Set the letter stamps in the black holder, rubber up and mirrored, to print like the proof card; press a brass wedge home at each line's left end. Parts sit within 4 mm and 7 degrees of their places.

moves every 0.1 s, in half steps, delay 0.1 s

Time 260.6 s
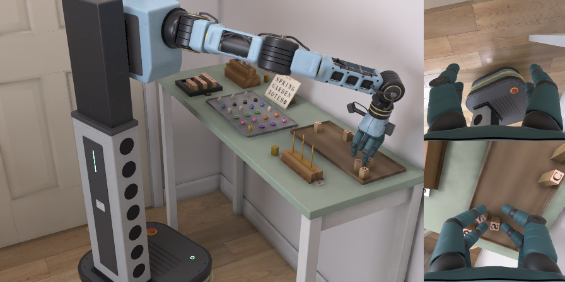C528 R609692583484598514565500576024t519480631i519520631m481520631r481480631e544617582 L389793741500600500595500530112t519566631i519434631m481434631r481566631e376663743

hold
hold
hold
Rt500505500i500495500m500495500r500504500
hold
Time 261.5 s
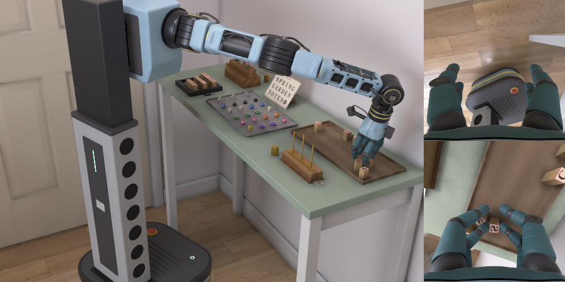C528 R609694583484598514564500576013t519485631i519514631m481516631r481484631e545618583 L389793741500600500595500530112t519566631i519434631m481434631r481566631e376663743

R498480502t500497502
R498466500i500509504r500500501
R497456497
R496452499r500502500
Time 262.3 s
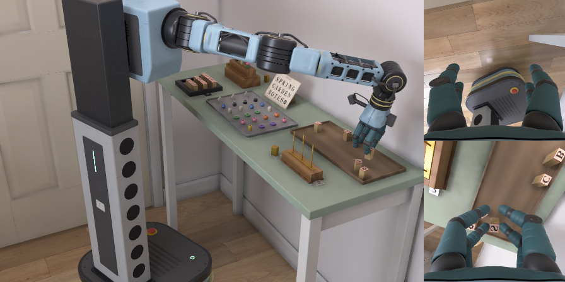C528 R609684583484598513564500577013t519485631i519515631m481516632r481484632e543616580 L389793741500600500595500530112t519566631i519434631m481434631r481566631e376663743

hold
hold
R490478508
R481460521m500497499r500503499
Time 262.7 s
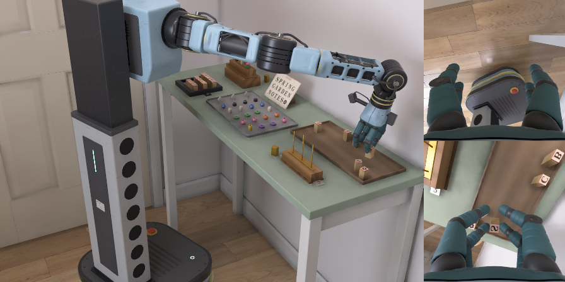C528 R609683583484598514564500576013t519485631i519515631m481516631r481484631e543616580 L389793741500600500595500530112t519566631i519434631m481434631r481566631e376663743

R457450548500502500500
R432456577500504500500
R408470605500506500500
R394484620502508502500r500503499
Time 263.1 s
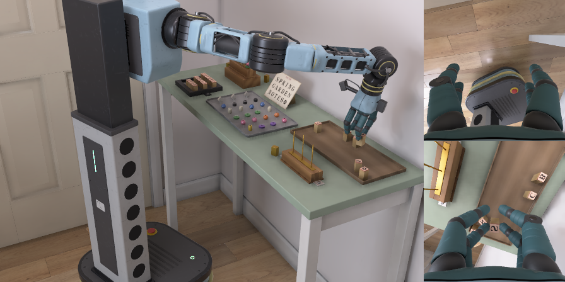C528 R602676592485598513565500576013t519485631i519515631m481516631r481484631e537612573 L389793741500600500595500530112t519566631i519434631m481434631r481566631e376663743

R389494627502508502500m500496499
R386498631503508503500r500504499e465494474
R386498631503506503500
R386498631503506503500
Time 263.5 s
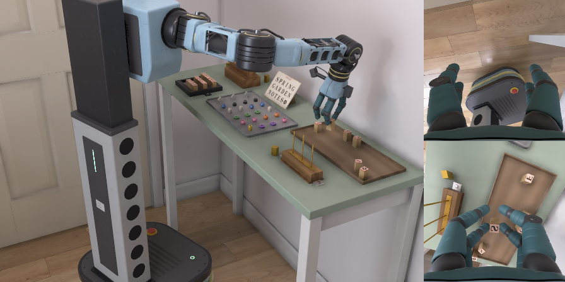C528 R584675613486598513569500572013t519485631i519515631m481516631r481484631e528609566 L389793741500600500595500530112t519566631i519434631m481434631r481566631e376663743

R386498631502508502500
R386500631502508502500m500496499
R386500631501508504500
R388500631503506505500
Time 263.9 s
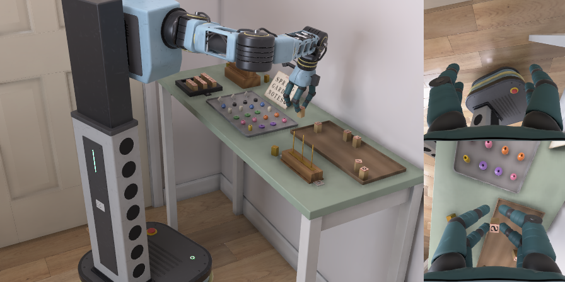C528 R565675636486598514572500569013t519485631i519515631m481516631r481485631e528609566 L389793741500600500595500530112t519566631i519434631m481434631r481566631e376663744

R388500631503506503500
R388500631503508503500m500495499
R386498631502508502500
R386498631502508502500
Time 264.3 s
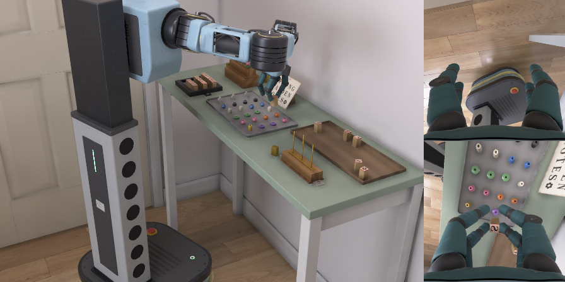C528 R546675658486598514575501566013t519485631i519515631m481516631r481484631e537612574 L389793741500600500595500530112t519566631i519434631m481434631r481566631e376663744

R386498631502506502500e581536626
R386500631503508503500
R386500631502508500500m500495498r500505498
R386500631502508500500
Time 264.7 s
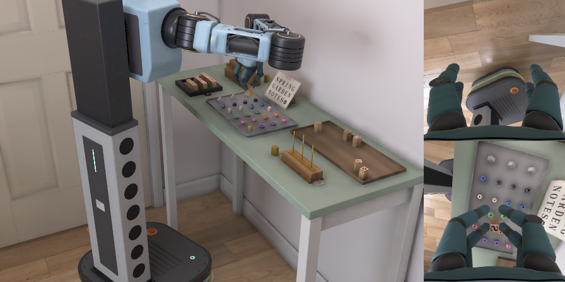C528 R527675681486598515578501563013t519485631i519515631m481515632r481484631e551618595 L389793741500600500595500530112t519566631i519434631m481434631r481566631e376663743

R384498630502506500500e521528687
R384498630502506502500e501518684
R384498628502508502500
R386500629504508501500
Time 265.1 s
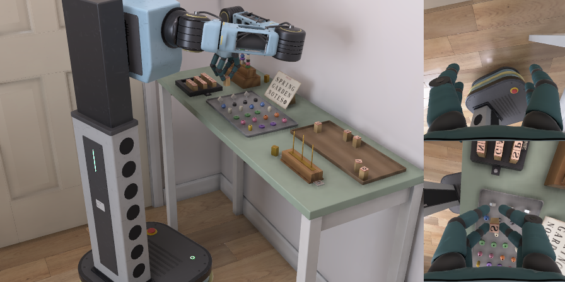C528 R508675703487598515580502560013t519485631i519515631m481515631r481485631e556623626 L389793741500600500595500530112t519566631i519434631m481434631r481566631e376663743

R386498629504508501500
R386500629504506501500
R386504629502508500500e410504644
R389512625m500495498e398502629
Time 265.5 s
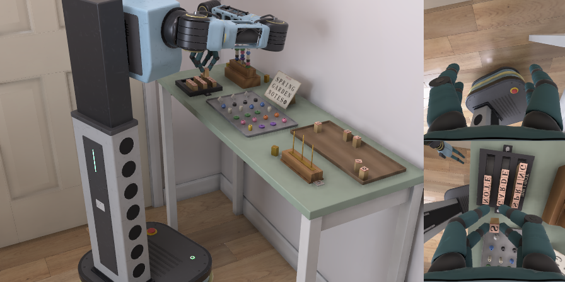C528 R489675726487598515583502556013t519485631i519515631m481515631r481485631e547625655 L389793741500600500595500530112t519566631i519434631m481434631r481566631e376663743

R403530610504506501500e402506604
R420548587504506501500r500505498
R450560553
R476558524
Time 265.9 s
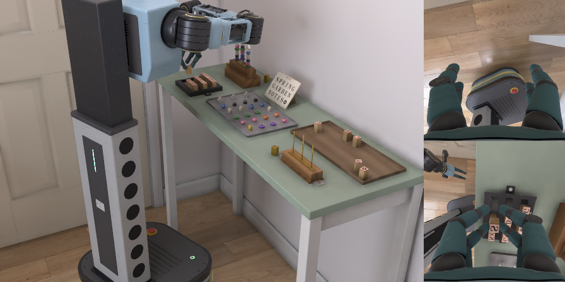C528 R473681744488598515585502553013t519485631i519515631m481515631r481485631e531626675 L389793741500600500595500530112t519566631i519434631m481434631r481566631e376663743

R493542505
hold
hold
Rr500506499
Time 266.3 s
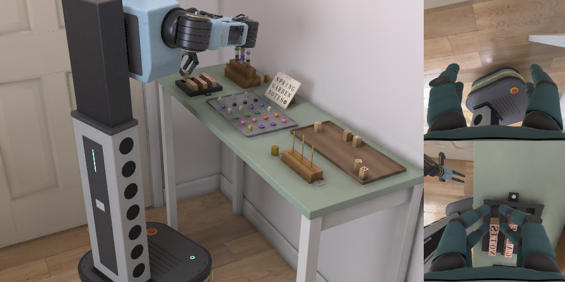C528 R472687746487598517585502552013t519485631i519515631m481515631r481485631e527630677 L389793741500600500595500530112t519566631i519434631m481434631r481566631e376663743

hold
hold
hold
R503500497
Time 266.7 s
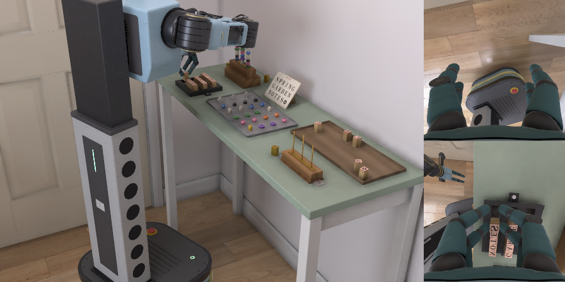C528 R472687746487598517585502552013t519485631i519515631m481515631r481485631e527630677 L389793741500600500595500530112t519566631i519434631m481434631r481566631e376663743

hold
R503500497
hold
R501498496r500505498
Rm500494498
hold
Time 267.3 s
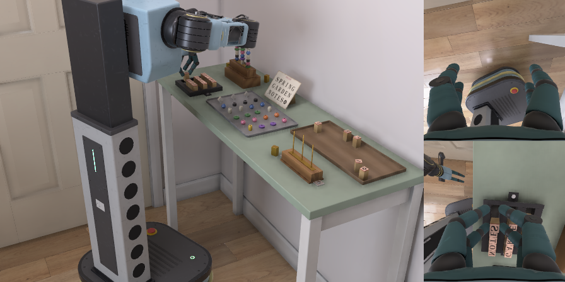C528 R472687746487598517585502552013t519485631i519515631m481515631r481485631e527630677 L389793741500600500595500530112t519566631i519434631m481434631r481566631e376663743

hold
R504504493500502502500r500506498
R505510487499504504500
R505516487
R504516491
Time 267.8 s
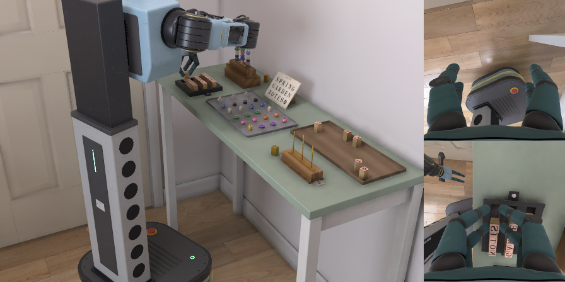C528 R472688745487598517586503552013t519485631i519515631m481515631r481485631e528631676 L389793741500600500595500530112t519566631i519434631m481434631r481566631e376663743

R501514494500500502500r500505497
R501512494
R501508494
R502506492
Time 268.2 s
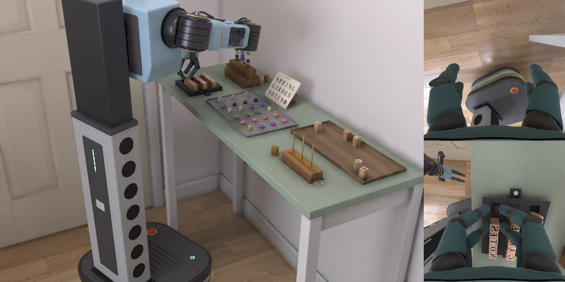C528 R473691744486598516586504551013t519485631i519515631m481515631r481485631e528632675 L389793741500600500595500530112t519566631i519434631m481434631r481566631e376663743

R501506494
R501508494r500506499
hold
Rm500493498
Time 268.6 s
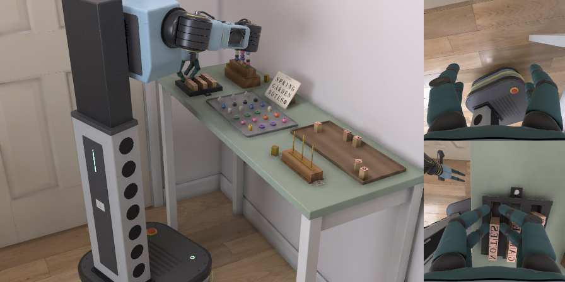C528 R473692744485598516586504551013t519485631i519515631m481515631r481485630e529633675 L389793741500600500595500530112t519566631i519434631m481434631r481566631e376663743

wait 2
Rt500498500i500502500m500495498r500504499
Rm500496498r500503499
Rt500495500i500505500m500500498r500499499
hold
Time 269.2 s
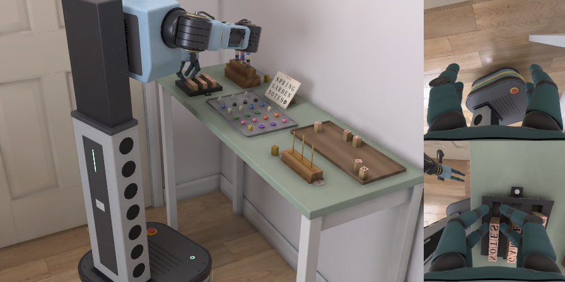C528 R473693743485598516586504551016t519484631i519516631m481516631r481484631e529633674 L389793741500600500595500530112t519566631i519434631m481434631r481566631e376663743

Rm500501499r500498499
Rm500501499r500498499
Rm500502500r500498500
Rm500503501r500498501
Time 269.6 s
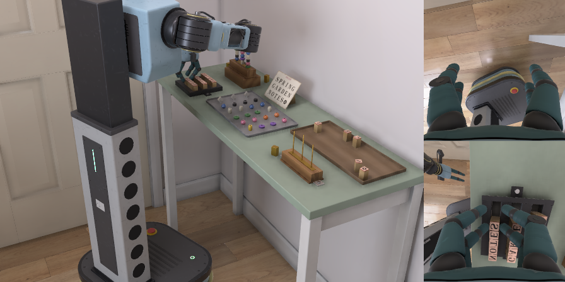C528 R473693743485598516586504551024t519480631i519520631m481517629r481482630e529633674 L389793741500600500595500530112t519566631i519434631m481434631r481566631e376663743

R500486498r500498501
R501464496
R512444480500492500500
R533434452502480500500m500501501e550468466
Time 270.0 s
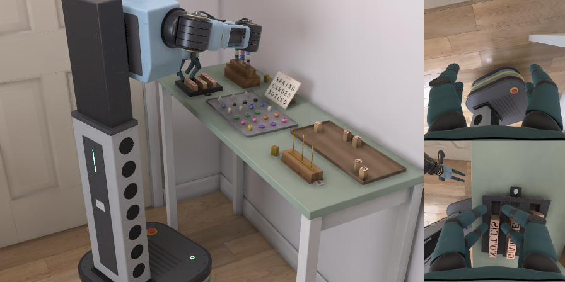C528 R473689743486598517586504551024t519480631i519520631m481519630r481480631e529633674 L389793741500600500595500530112t519566631i519434631m481434631r481566631e376663743

R559442419504466501500e575472436
R579458388503454503500e593480401
R591478370503446505500e594490375
R597490363503442505500
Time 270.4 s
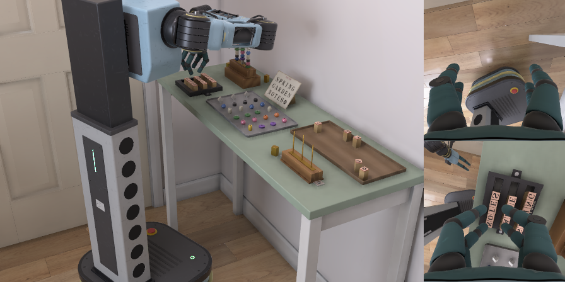C528 R483680730482597516574503567024t519480631i519520631m481520631r481480631e540628665 L389793741500600500595500530112t519566631i519434631m481434631r481566631e376663743

R597498361501440504500
R600500360501440504500
R600500358501440504500
R602500358501442506500
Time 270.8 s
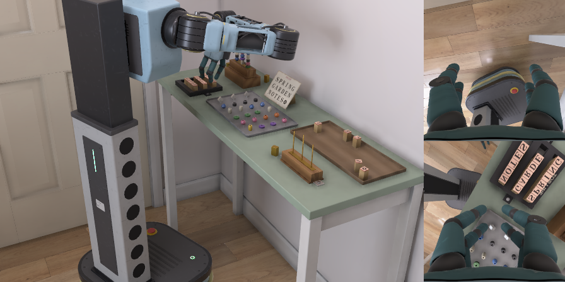C528 R500680706475596511547502588024t519480631i519520631m481520631r481480631e554627639 L389793741500600500595500530112t519566631i519434631m481434631r481566631e376663743

R602500358499442506500
R602500360499442506500
R602500360499440506500
R602500360499440506500
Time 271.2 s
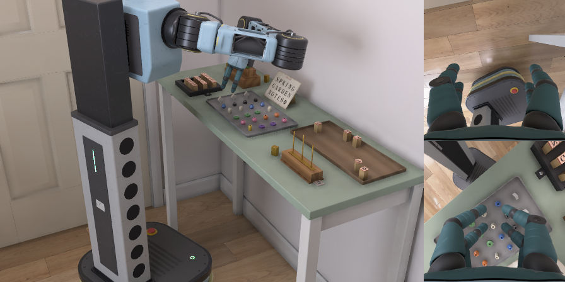C528 R518679683469595503514501599024t519480631i519520631m481520631r481480631e555624610 L389793741500600500595500530112t519566631i519434631m481434631r481566631e376663743

R604500359499440506500
R604500359497440505500
R606500359497440505500
R606498361495440505500
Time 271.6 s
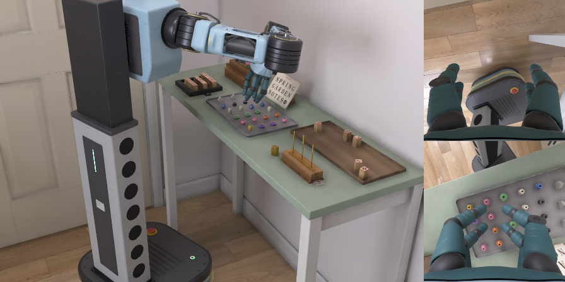C528 R535679659467594492479501598024t519480631i519520631m481520631r481480631e548619589 L389793741500600500595500530112t519566631i519434631m481434631r481566631e376663743

R608498362495442505500
R606498361495442505500
R606500361495440505500
R605500363495440505500
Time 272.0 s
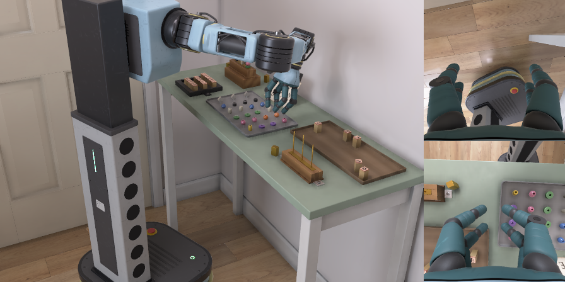C528 R554679635468593480448500585024t519480631i519520631m481520631r481480631e541614579 L389793741500600500595500530112t519566631i519434631m481434631r481566631e376663744

R607498364495440503500e478494477 Le500498500
R607498364493440503500
R607498364493440503500
R607500364491440502500
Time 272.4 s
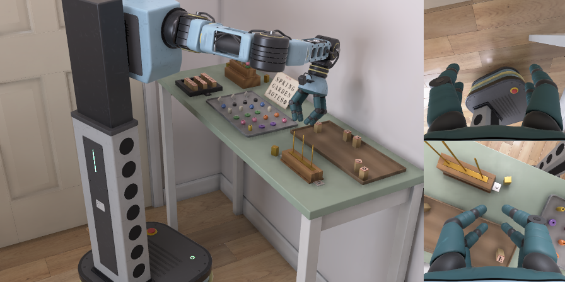C528 R573679612474591468422499562024t519480631i519520631m481520631r481480631e537612574 L389793741500600500595500530112t519566631i519434631m481434631r481566631e376663743

R609498364492440500500
R609500366492440500500
R601506372492444500500
R590518386492448498500
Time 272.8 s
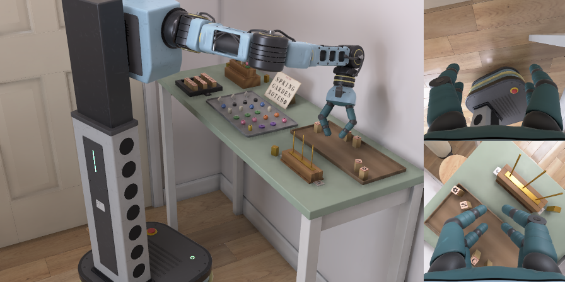C528 R592679589485590459405499532024t519480631i519520631m481520631r481480631e537612573 L389793741500600500595500530112t519566631i519434631m481434631r481566631e376663743

R570530411494460499500
R545540442495472497500
R523538470
hold
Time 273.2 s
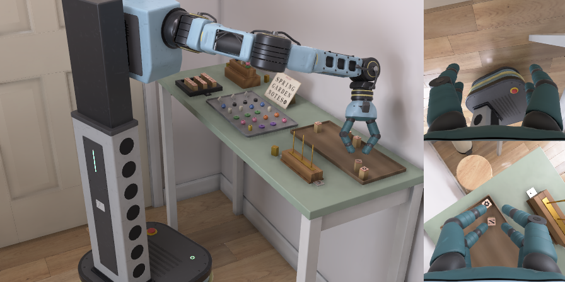C528 R604685575494589454401499511024t519480631i519520631m481520631r481480631e538613575 L389793741500600500595500530112t519566631i519434631m481434631r481566631e376663743

hold
hold
hold
R498500500
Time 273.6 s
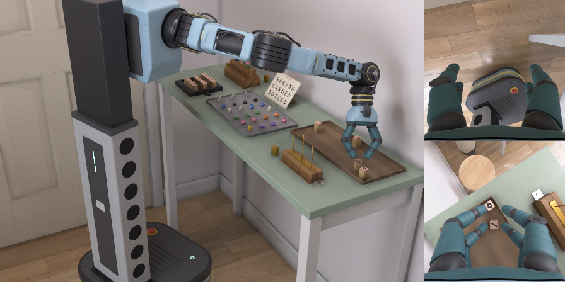C528 R604687574496588453400500510024t519480631i519520631m481520631r481480631e539613575 L389793741500600500595500530112t519566631i519434631m481434631r481566631e376663743

hold
R498506500
R498512498
R498520498
R498524500500498500500
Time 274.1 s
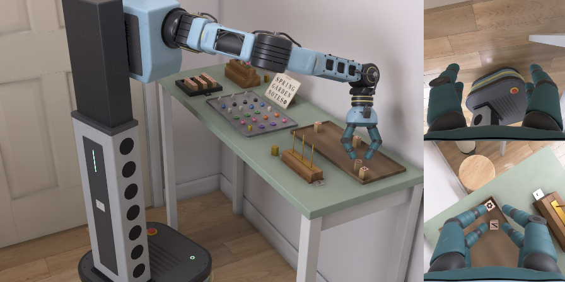C528 R604688574496588453400500510024t519480631i519520631m481520631r481480631e539613576 L389793741500600500595500530112t519566631i519434631m481434631r481566631e376663743

R498522500
R498518500
hold
hold
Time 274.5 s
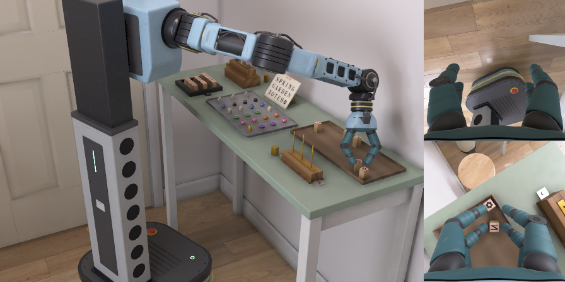C528 R604692574496588453400500509024t519480631i519520631m481520631r481480631e540614577 L389793741500600500595500530112t519566631i519434631m481434631r481566631e376663743

hold
Rt500505500i500495500m500495500r500505500
Rt500506498i500490497m500489497r500510497
Rt500504500i500496500m500496500r500504500
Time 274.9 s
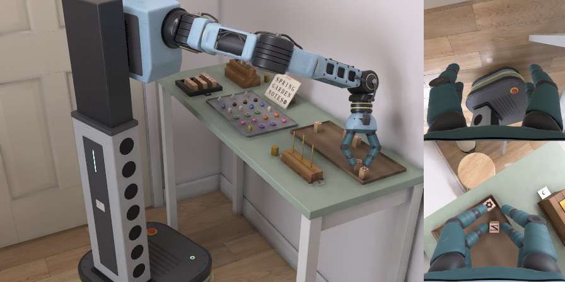C528 R604693574496588453400500509020t519482631i519518631m481518631r481482631e540614577 L389793741500600500595500530112t519566631i519434631m481434631r481566631e376663743

Rt500508497i500488495m500487495r500512495
Rt500515494i500479490m500476488r500524489
Rt500516492i500476487m500473485r500527486
Rt500494503i500509504m500501501r500500501
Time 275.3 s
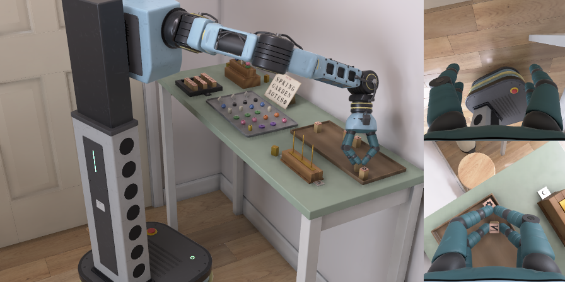C528 R604693574496588453400500509000t519493627i519504626m481514630r481486630e540614577 L389793741500600500595500530112t519566631i519434631m481434631r481566631e376663743

R498490500r500499501
R498480500r500499501
R496466499
R496456499r500501500
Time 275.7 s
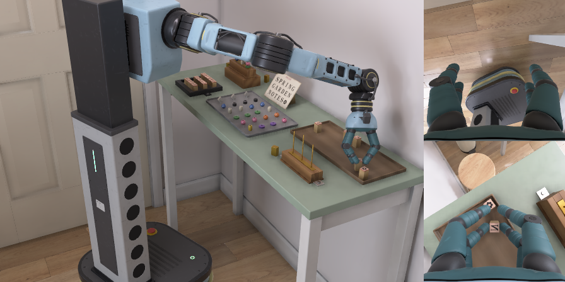C528 R604691574496588453400500509012t519486631i519514630m481516632r481484631e540614576 L389793741500600500595500530112t519566631i519434631m481434631r481566631e376663743

R498452500
R498456500r500502500
R498470500
Rm500498499
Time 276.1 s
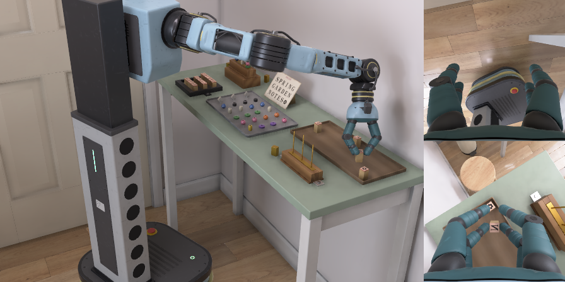C528 R604683574496588453400500509013t519485631i519515631m481516632r481484632e538612575 L389793741500600500595500530112t519566631i519434631m481434631r481566631e376663743

hold
Rr500502499
Rm500498499
Rr500503499
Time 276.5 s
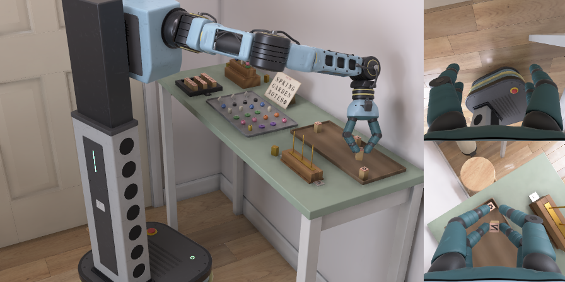C528 R604682574496588453400500509013t519485631i519515631m481516631r481484632e538612574 L389793741500600500595500530112t519566631i519434631m481434631r481566631e376663743

Rm500497499
R496498501
R495498503r500503499
hold
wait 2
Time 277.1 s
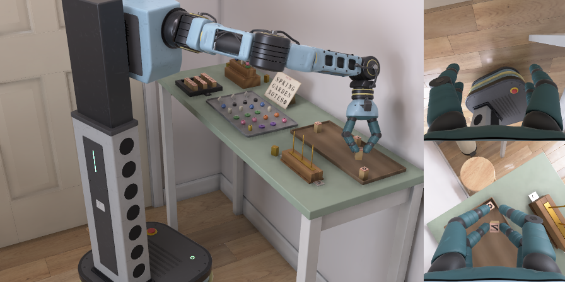C528 R604682574496588453400500509013t519485631i519515631m481516631r481484631e538612574 L389793741500600500595500530112t519566631i519434631m481434631r481566631e376663743

R492478507500504500500m500496499
R481460521500510500500
R458450550500522500500
R436456580500534500500r500504498
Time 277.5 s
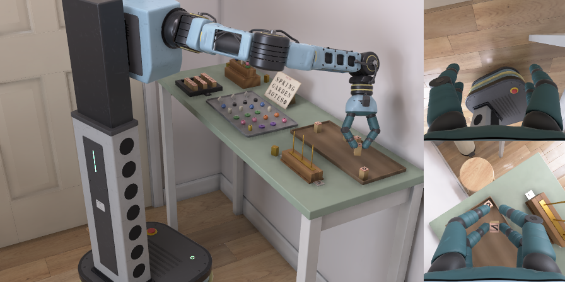C528 R603679577495588453401500512013t519485631i519515631m481516631r481484631e537612574 L389793741500600500595500530112t519566631i519434631m481434631r481566631e376663743

R415472610500548500500
R405484627500556500500
R397494637502560502500
R396496639502560502500m500496499
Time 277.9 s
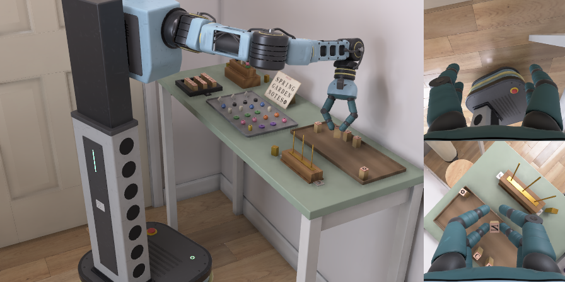C528 R589674595484589456408502538014t519485631i519515631m481516631r481485631e537611574 L389793741500600500595500530112t519566631i519434631m481434631r481566631e376663743

R394498641502560502500r500504499
R394500641502560502500
R394500641502562502500
R394500641501562504500
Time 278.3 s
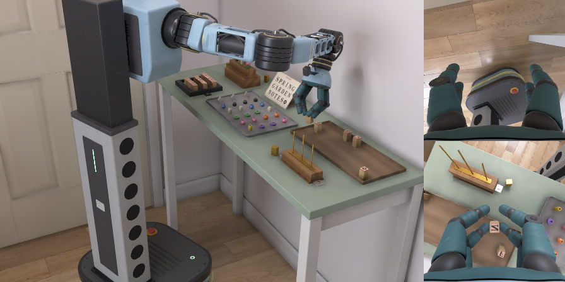C528 R571674619470589465426502567014t519485631i519515631m481516631r481485631e541613578 L389793741500600500595500530112t519566631i519434631m481434631r481566631e376663743

R396498641501562504500m500495499
R395498643502560502500e533516546
R395498643502560502500e534514552
R395498643502562502500r500504499e531512556
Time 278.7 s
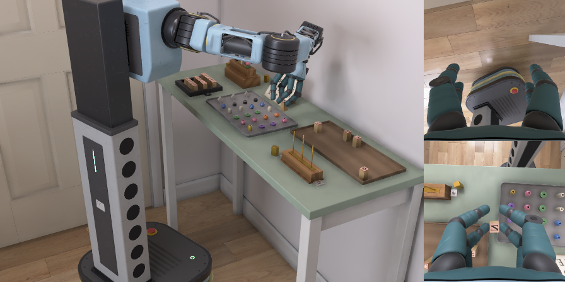C528 R553674644460589477454502589014t519485631i519515631m481515632r481484631e546617585 L389793741500600500595500530112t519566631i519434631m481434631r481566631e376663743

R396498641502562502500e531514564
R396498641502562502500
R398498642502562502500r500505499
R397500644504562501500m500496498
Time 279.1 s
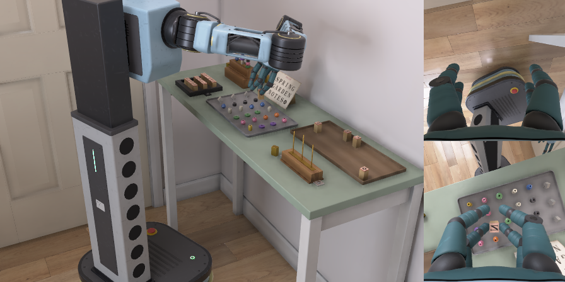C528 R536674669455589492488503599014t519485631i519515631m481515632r481484631e552619596 L389793741500600500595500530112t519566631i519434631m481434631r481566631e376663743

R397500644504562501500
R398498642504560501500
R400498642503560503500e512516607
R400498642503562503500m500495498
